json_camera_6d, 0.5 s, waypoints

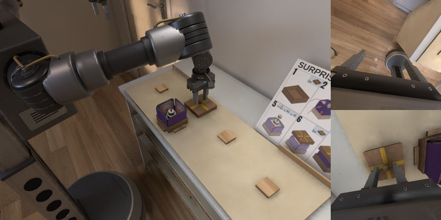R 155 -46 968, 9 73 67, -85 41 -33, 40. L -346 -522 1208, 10 73 67, 66 46 -59, 110. Camera 693, -10 -73 -67
{"right": {"position": [0.155, -0.046, 0.968], "rotation": [0.514, 0.544, -0.664, -0.853, 0.409, -0.325], "gripper": 0.040}, "left": {"position": [-0.346, -0.522, 1.208], "rotation": [0.743, -0.503, 0.441, 0.662, 0.457, -0.594], "gripper": 0.110}}

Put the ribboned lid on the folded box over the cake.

{"right": {"position": [0.155, -0.039, 0.974], "rotation": [0.514, 0.544, -0.663, -0.853, 0.411, -0.323], "gripper": 0.009}, "left": {"position": [-0.347, -0.522, 1.208], "rotation": [0.743, -0.503, 0.441, 0.662, 0.457, -0.594], "gripper": 0.110}}
